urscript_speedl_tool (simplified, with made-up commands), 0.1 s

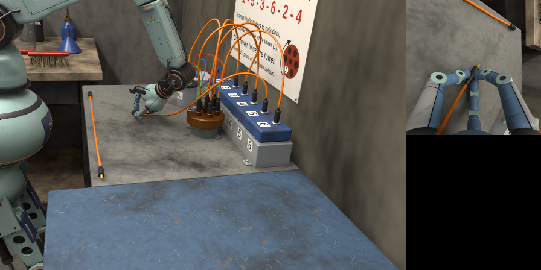R -179 532 1297, -56 69 45, 27 -37 89, 10, tips 0 -15 145, 8 4 143, -11 9 145. Base. Camera 552, 4 42 91, 100 -8 0

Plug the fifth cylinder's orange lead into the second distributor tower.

speedl(in_tool([0.054, 0.029, -0.063, 0.00, 0.00, 0.00]), a=5)
rq_move(255)
set_thumb([0.000, -0.022, 0.012])
set_index([0.030, 0.022, 0.019])
set_middle([-0.037, 0.002, 0.019])
set_base([0.000, 0.000, 0.00])
